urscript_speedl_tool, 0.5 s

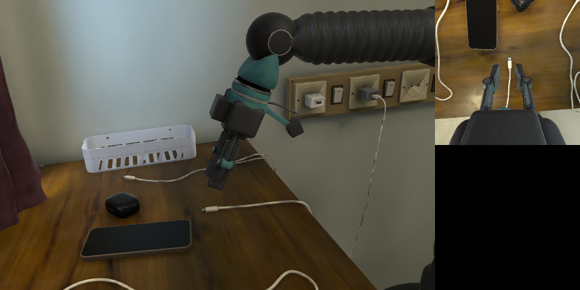R -20 279 574, -42 90 -7, -14 1 99, 30. Camera 1100, -2 37 93, 100 6 0

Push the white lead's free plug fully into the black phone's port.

speedl(in_tool([0.001, 0.000, 0.004, -0.01, -0.01, -0.05]), a=5)
rq_move(199)
